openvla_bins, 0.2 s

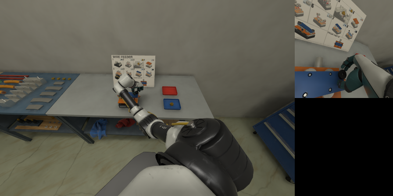R -88 -49 814, 0 67 74, 53 -62 57, 38, tips 15 20 125, 24 74 125, 6 73 125, -10 40 66, -21 39 60. Base. Head -43 47. Camera 675, 0 -68 -73

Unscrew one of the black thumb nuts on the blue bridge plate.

128 128 128 128 128 128 40 128 138 128 128 118 128 128 118 128 128 128 128 128 128 128 128 128 128 128 128
